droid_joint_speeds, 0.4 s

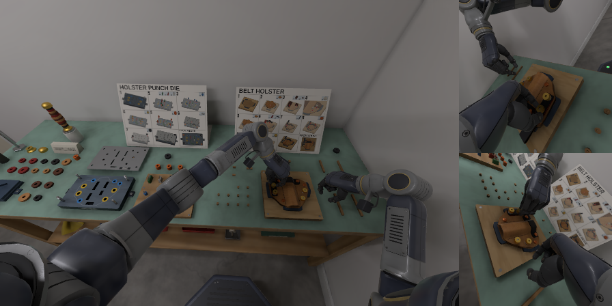R joints 77 29 -52 99 55 -92 -47, 433 -335 70, 0 1 -100, 79 61 0, 12, tips 15 28 124, 15 65 125, 7 43 74, -10 40 66, -22 39 59. L joints -18 61 -40 35 71 -82 -80, 490 -157 51, 0 -1 -100, 45 89 0, 4, tips 15 -35 124, 15 -62 125, 7 -45 63, -10 -42 57, -22 -41 51. Torso joints 601. Base. Head 3 48. Camera 114 1 640, 67 4 -75, 5 -100 0

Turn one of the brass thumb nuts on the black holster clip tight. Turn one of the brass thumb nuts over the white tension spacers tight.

[-0.01, 0.01, 0.00, -0.02, 0.01, 0.01, -0.01, 0.88, 0.000, 0.000, 0.000, 0.000, 0.000, 0.000, 0.000, 0.000, 0.000, 0.000, 0.000, 0.000, 0.000, 0.000, 0.000, 0.30, -0.58, -0.12, 1.17, -1.00, 0.58, 2.17, 0.93, -0.002, 0.009, 0.001, 0.000, -0.007, 0.001, 0.000, 0.003, 0.012, 0.000, 0.006, 0.013, 0.000, 0.003, 0.009, 0.000, 0.000, 0.000, 0.000, 0.00, 0.00]
